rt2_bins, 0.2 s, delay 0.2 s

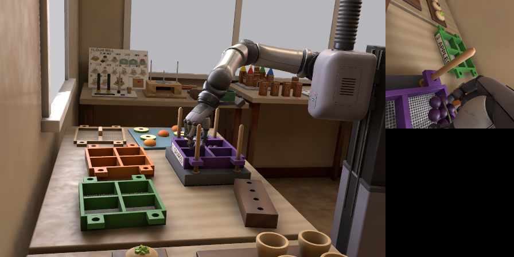R 489 228 92, 0 0 -100, 63 78 0, 25, tips 13 13 105, 13 64 105, 5 36 56, -8 35 50. Base. Camera 475 1317 420, 3 -97 -25, -100 -4 7

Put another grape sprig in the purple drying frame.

0 129 128 126 128 128 128 221 128 128 128 128 128 128 128 128 128 128 128 128 128 128 128
